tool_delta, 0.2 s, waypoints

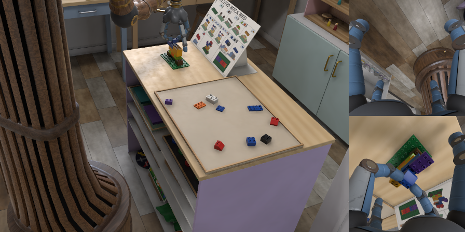R 48 891 1742, 2 100 -5, 89 0 45, 25, tips 0 -22 162, 116 0 177, 0 23 162, -115 0 177. L -676 1147 1788, 0 100 0, 86 0 51, 195, tips 0 110 179, 110 0 179, 0 -110 179, -110 0 179. Base. Camera 1787, 3 62 78, 100 -5 0

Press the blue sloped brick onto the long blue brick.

R499501501500500500485t500515489i500500500m500478483r499500499 L500500500500500500500 B500500500
